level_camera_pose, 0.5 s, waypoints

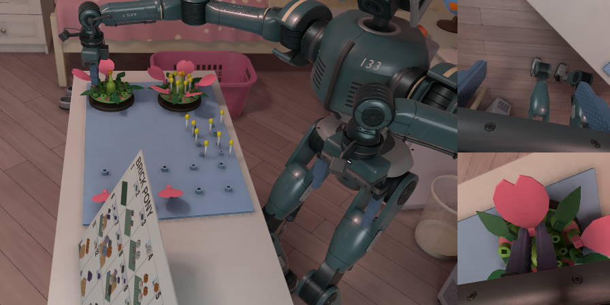R -337 779 1318, 0 100 0, -7 0 100, 8. L 271 600 656, 0 100 0, -64 0 77, 110. Base. Camera 858, 6 61 79, 99 -10 0
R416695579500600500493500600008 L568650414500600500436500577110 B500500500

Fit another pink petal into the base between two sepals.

R416698579500600500493500600005
